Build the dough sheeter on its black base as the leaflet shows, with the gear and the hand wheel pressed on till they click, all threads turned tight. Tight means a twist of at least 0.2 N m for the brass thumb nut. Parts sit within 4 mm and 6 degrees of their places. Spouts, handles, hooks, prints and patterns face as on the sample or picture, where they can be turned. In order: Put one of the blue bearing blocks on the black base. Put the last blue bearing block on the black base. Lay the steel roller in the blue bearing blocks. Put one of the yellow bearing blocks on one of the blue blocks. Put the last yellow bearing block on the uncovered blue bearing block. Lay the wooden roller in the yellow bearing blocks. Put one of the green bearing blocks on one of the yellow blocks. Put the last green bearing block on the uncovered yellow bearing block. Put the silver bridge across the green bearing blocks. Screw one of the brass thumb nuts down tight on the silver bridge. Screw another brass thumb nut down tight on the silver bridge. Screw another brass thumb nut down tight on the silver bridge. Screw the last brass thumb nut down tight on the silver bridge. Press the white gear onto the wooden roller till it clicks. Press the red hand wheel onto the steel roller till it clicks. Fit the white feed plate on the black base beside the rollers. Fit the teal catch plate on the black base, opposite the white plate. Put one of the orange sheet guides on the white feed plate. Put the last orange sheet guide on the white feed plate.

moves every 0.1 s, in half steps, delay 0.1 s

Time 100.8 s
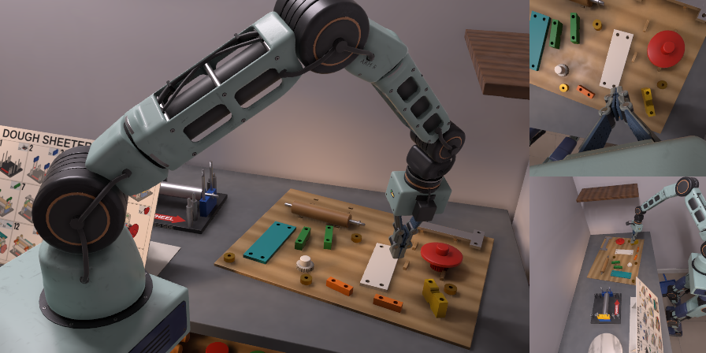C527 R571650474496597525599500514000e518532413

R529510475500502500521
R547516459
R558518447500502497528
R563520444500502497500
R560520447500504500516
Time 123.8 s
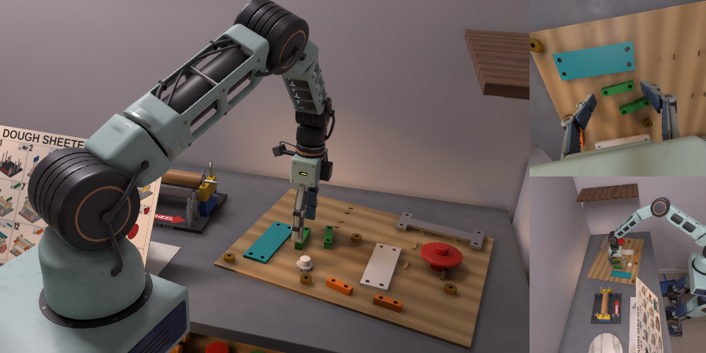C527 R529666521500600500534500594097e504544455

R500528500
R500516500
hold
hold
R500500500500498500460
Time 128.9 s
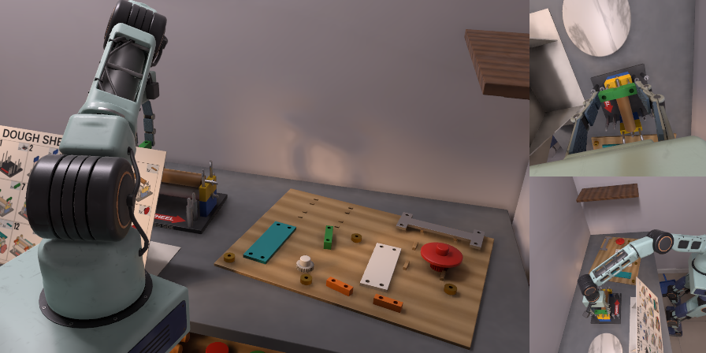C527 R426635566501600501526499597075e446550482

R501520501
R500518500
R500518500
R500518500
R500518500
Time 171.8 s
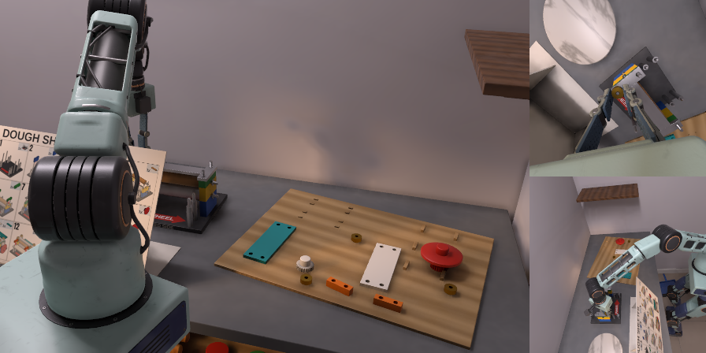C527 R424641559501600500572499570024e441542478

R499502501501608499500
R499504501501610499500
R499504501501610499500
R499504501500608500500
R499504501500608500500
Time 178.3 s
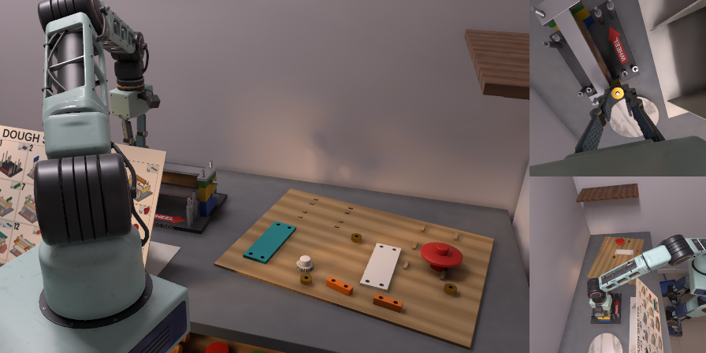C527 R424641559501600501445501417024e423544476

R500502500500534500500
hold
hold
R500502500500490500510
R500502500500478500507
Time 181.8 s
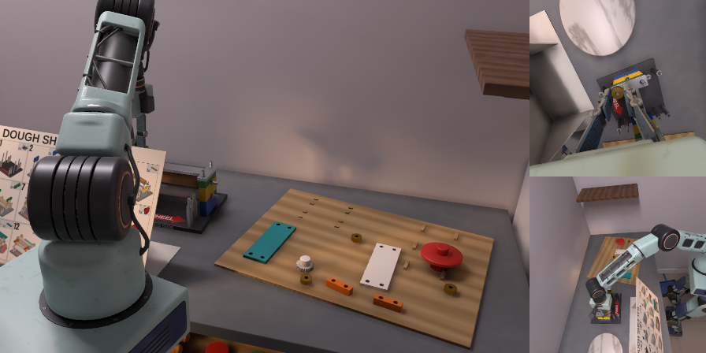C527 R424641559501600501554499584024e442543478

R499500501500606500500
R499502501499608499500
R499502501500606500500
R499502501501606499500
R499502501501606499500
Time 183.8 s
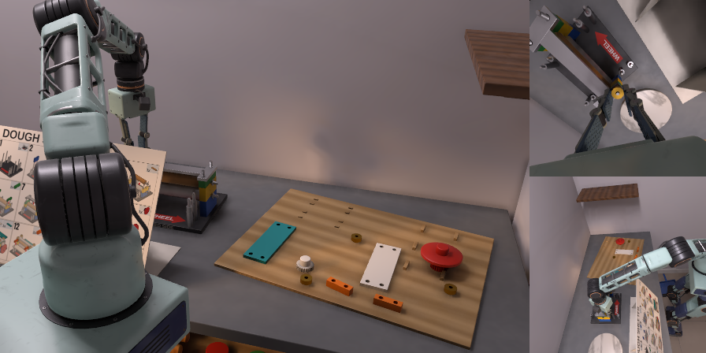C527 R424641559501600501433501426024e422545476

R500502500500478500507
R500502500500458500500
R500498500500436500500
R500498500500416500500
R501500501500402500500
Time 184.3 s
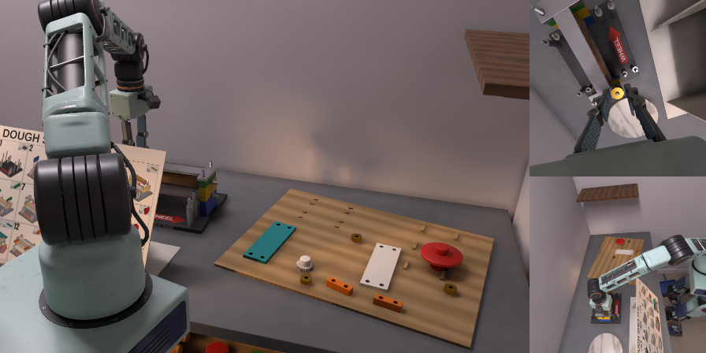C527 R424641559501600501466501406031e423544476

R501500501500396500500
R499498501500396500500
R500498500500392500500
R500500500500392500500
R501500499500394500500
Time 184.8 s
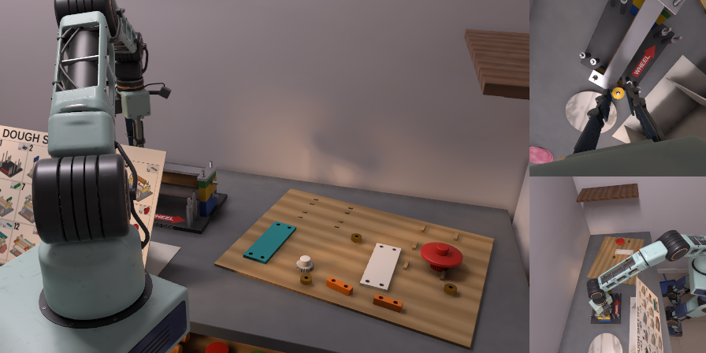C527 R424641559501600501561500420031e429543477

R500500500500394500500
R500500500499394501500
R500502500499396501500
R500502500500392500500
R500500500500392500500
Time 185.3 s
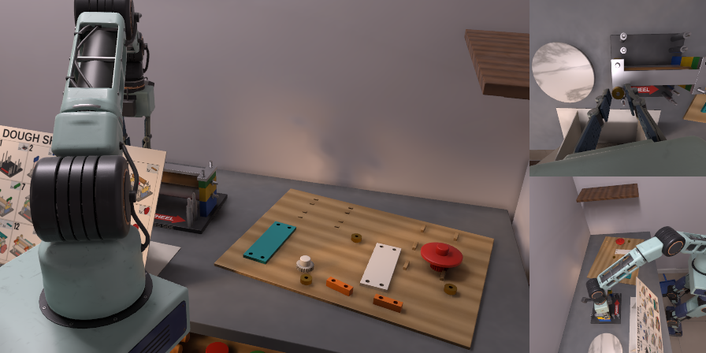C527 R424641559501600501600499508031e436542478

R500498500500392500500
R501500499500392500500
R501500499500396500500
R500500500500396500500
R500500500500394500500
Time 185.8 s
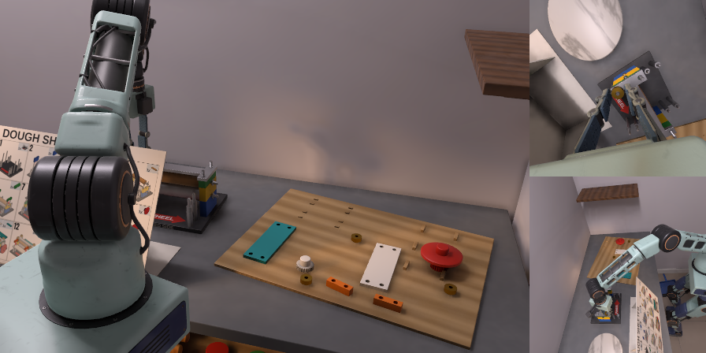C527 R424641559501600501546499589031e442543478

R500500500500396500500
R500500500500416500500
R500500500500438500469
R500500500500476500500
R500500500500510500500
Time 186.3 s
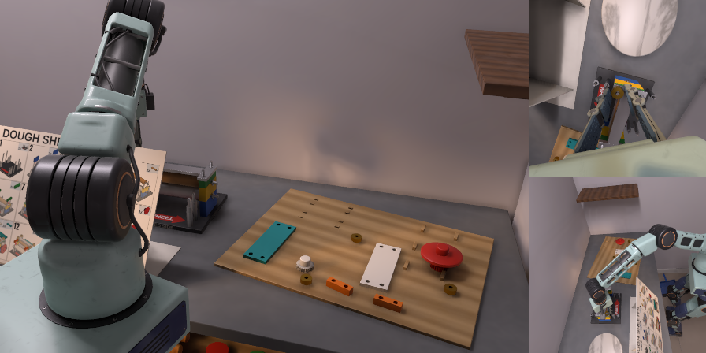C527 R424641559501600501472499596027e447544479

R500500500500542500500
R500500500500564500500
R499500501500584500500
R499502501500600500500
R499502501500604500500
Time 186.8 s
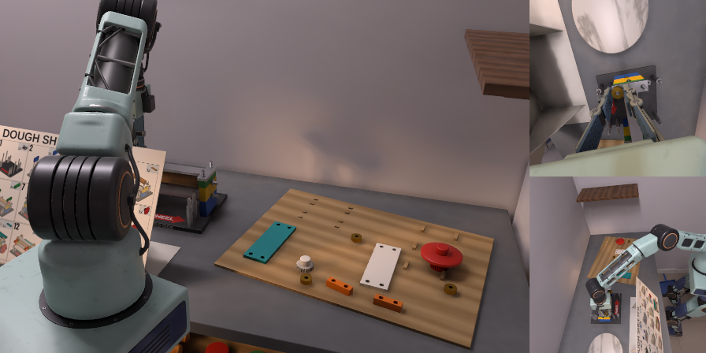C527 R424641559501600501536499593024e443543479

R499502501500604500500
R499502501500606500500
R499502501500606500500
R499502501500606500500
R499502501500608500500
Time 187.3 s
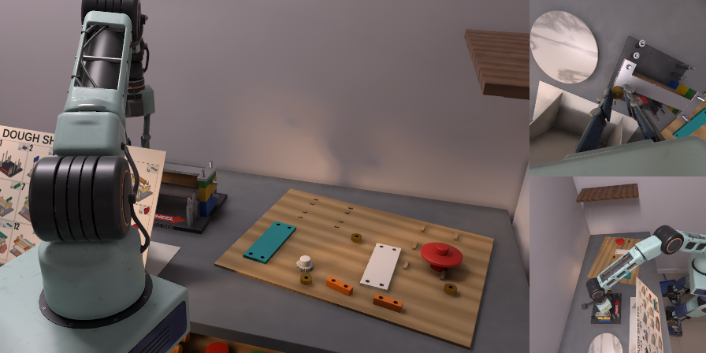C527 R424641559501600501596499529024e438542478

R499502501500606500500
R499502501500606500500
R499502501500608500500
R499502501500606500500
R499502501501606499500
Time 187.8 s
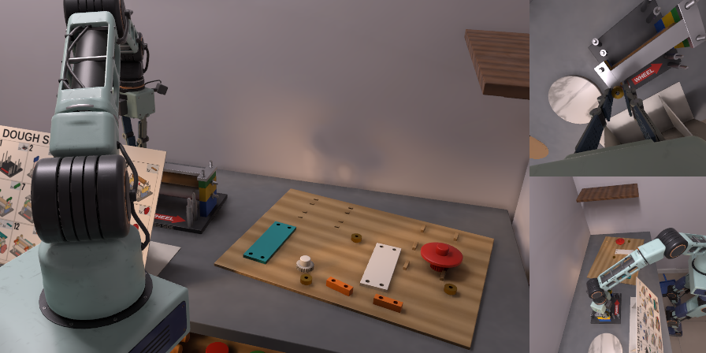C527 R424641559501600501569500428024e431542477

R499502501501608499500
R499502501500608500500e470508497
R499502501500606500500
R499502501501606499500
R500502500501602499500
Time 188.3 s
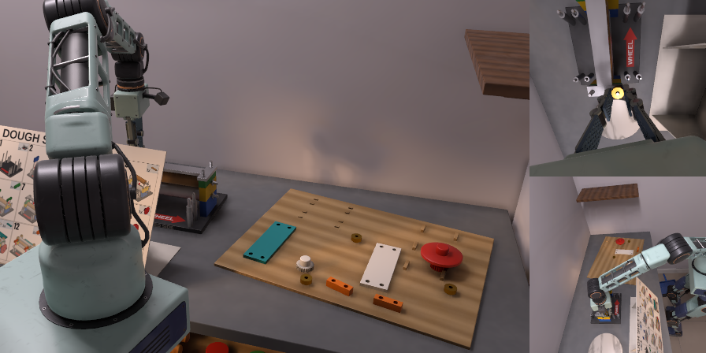C527 R424641559501600501476501403024e424544476

R500502500500586500500
R500502500500562500500
R500502500500534500500
hold
R500502500500502500500
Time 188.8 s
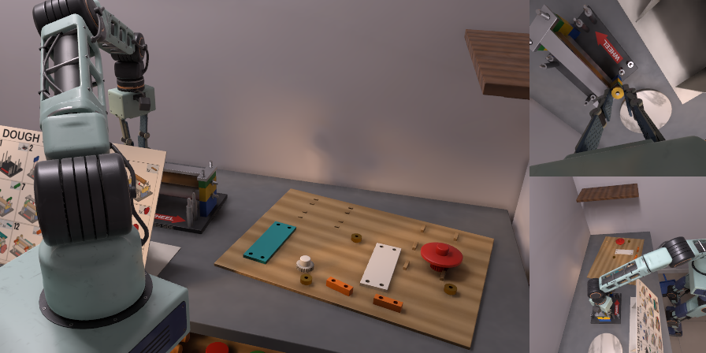C527 R424641559501600501433501426024e422545476

hold
hold
R500502500500490500510
R500502500500476500507
R500502500500458500500
R500500500501438499500
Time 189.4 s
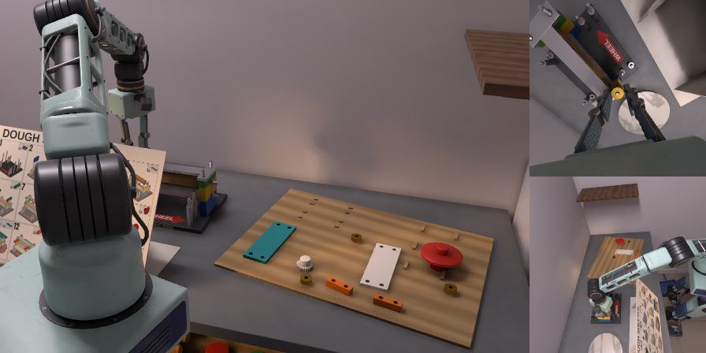C527 R424642559500600501439501421032e422545476

R500498500500418500500
R500498500500404500500
R501500501500398500500
R500500500500398500500
R500500500500398500500
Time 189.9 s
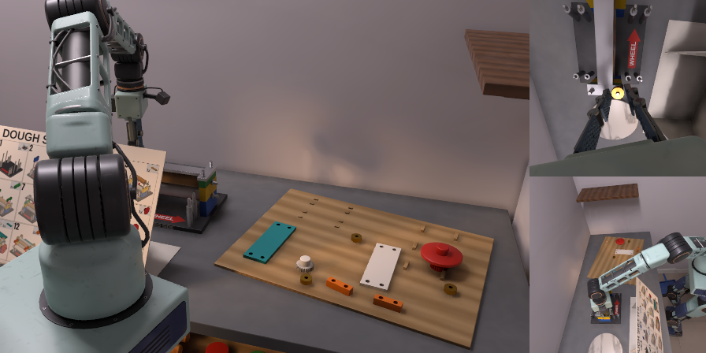C527 R424642559501600501522501402032e428543476

R500500500500396500500
R501500501499396499500
R500500500499398499500
R500500500499400501500
R500498500499396501500
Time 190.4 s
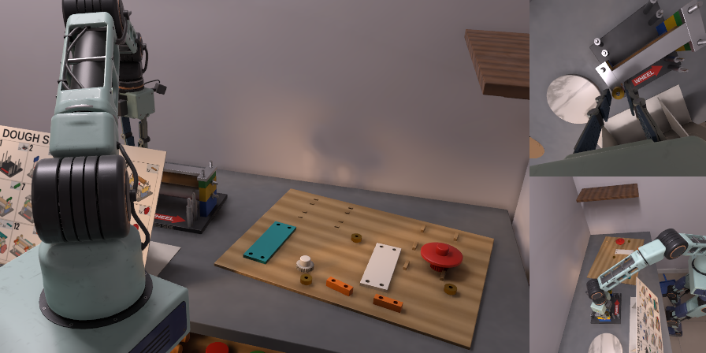C527 R424642559502600501589499454032e432543477

R500500500500396500500
R500502500500400500500
R500500500500398500500
R501500499499398501500
R501500499499396501500
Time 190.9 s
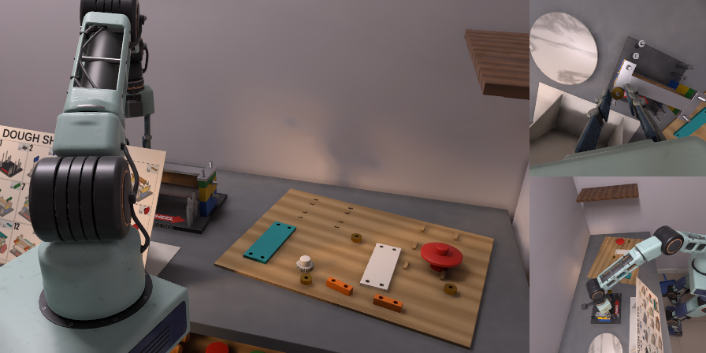C527 R424642559501600501588498547032e438543478

R500500500500400500500
R499500501500418500500
R500500500500442500468
R500500500500478500500
R500498500500510500500
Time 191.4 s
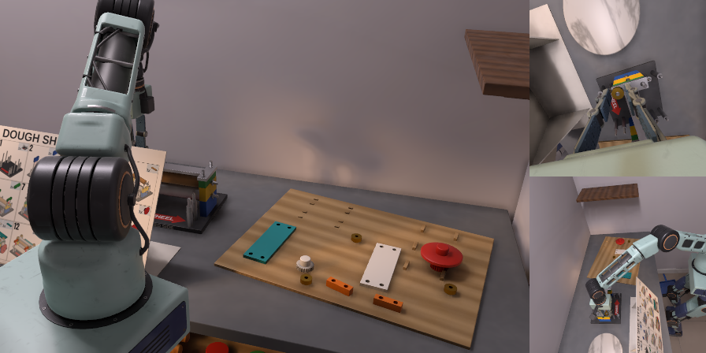C527 R424642559501600500526499597031e443544479

R499500501500540500500
R499500501500562500500
R499500501500580500500
R499500501501592499500
R499500501501594499500
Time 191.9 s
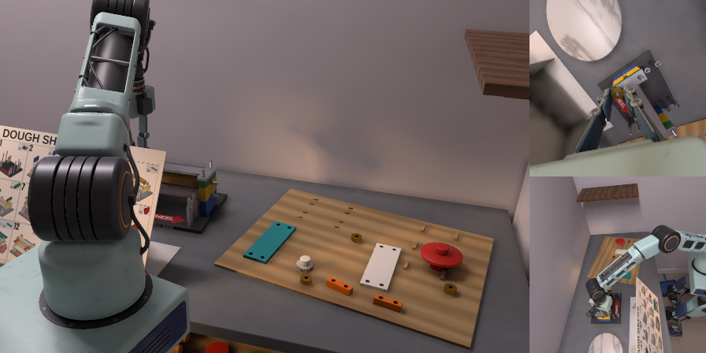C527 R424642559501600500563499578025e441543479

R499500501501594499500
R499500501501596499500
R499500501501596499500
R499500501501594499500
R499500501501596499500
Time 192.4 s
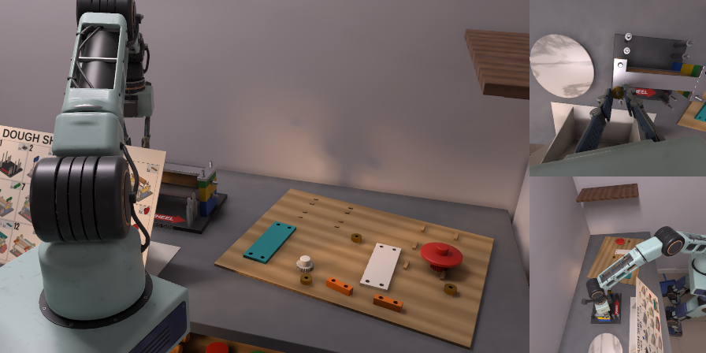C527 R424642559501600500600499500025e436543478

R499500501501596499500
R499500501501596499500
R499500501501594499500
R499500501500596500500
R499500501500598500500
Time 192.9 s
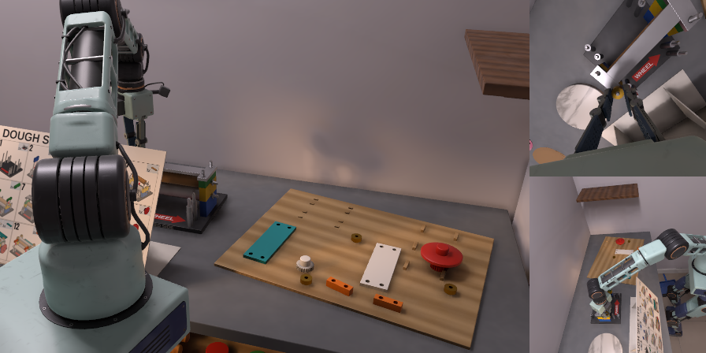C527 R424642559501600501562500422025e430542477

R499500501500592500500
R499500501500580500500
R499500501500564500500
R500500500501550499500
R501500501501542499500
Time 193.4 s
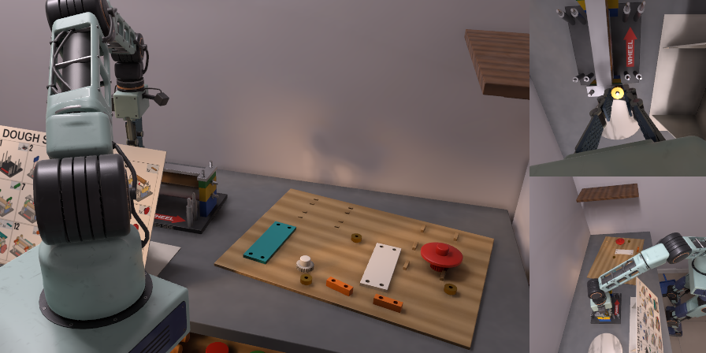C527 R424642559501600500490500401024e426544476

R500500500500526500500
hold
R500500500500504500500
hold
hold
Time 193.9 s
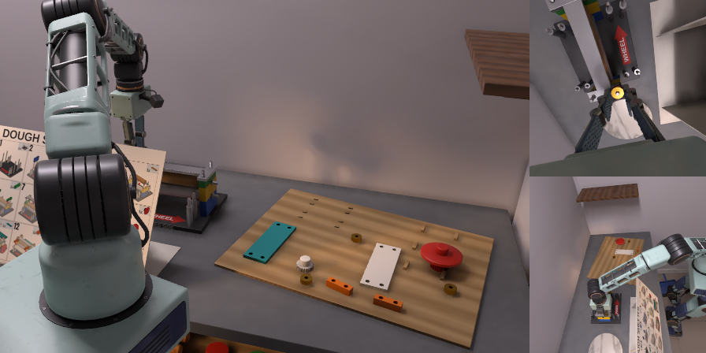C527 R424642559501600501472501404025e425544476

R501500501500502500510
R501500501500502500509
hold
hold
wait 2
R507484493500496500500
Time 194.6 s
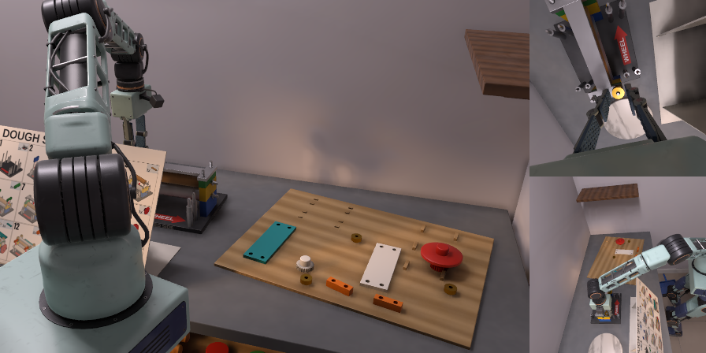C527 R424642559501600501471501404034e425544476

R518470484500488500500e501470484
R544470467500470500500
R566484450500454500503
R581494439500448500500
R583500438499446501500
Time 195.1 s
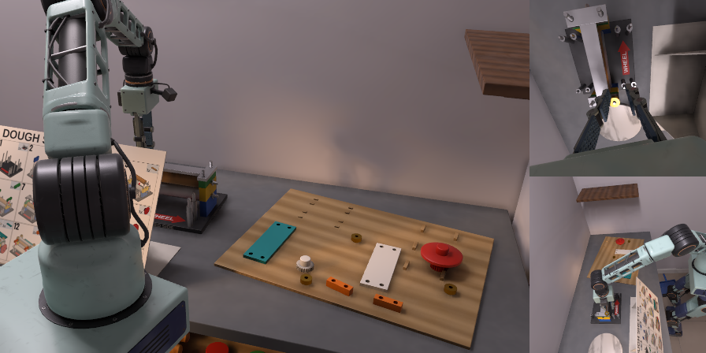C527 R433637552501600501492501400035e428534471

R583506438497444500500
R581508439499444499500
R581510439499444499500
R583512438499446499503
R584514439497446500500
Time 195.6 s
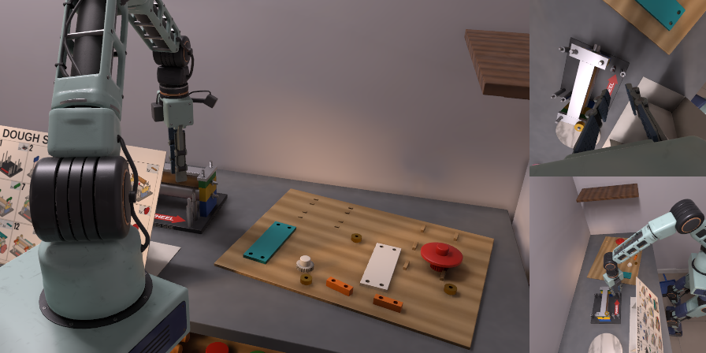C527 R458639534501600501547501412037e445520461

R584514439499444501504
R583514438500444500500
R581512436500444500505
R584512436499444499500
R584514439497444500500
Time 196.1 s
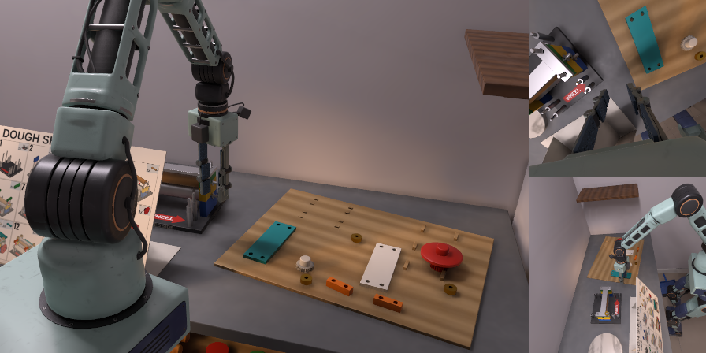C527 R478642518500600501582500443042e457515455

R584516439500444500500
R583516438500444500503
R584516436500444500500
R583518438500444500500
R581522439500444500500
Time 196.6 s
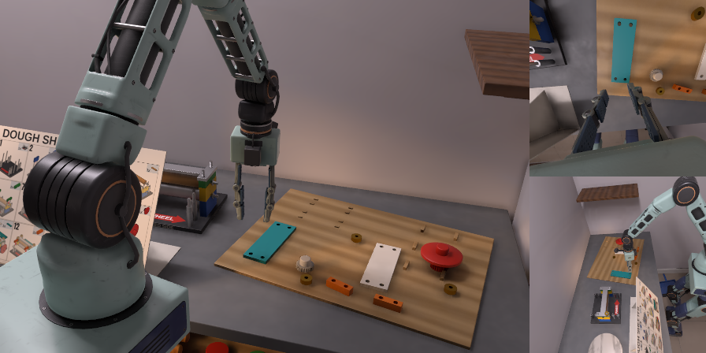C527 R501646501500600501600500492045e473514447

R581524439500446500500
R580532441500446500500
R576538442500448500503
R558544456500460500503
R536542473501476499500
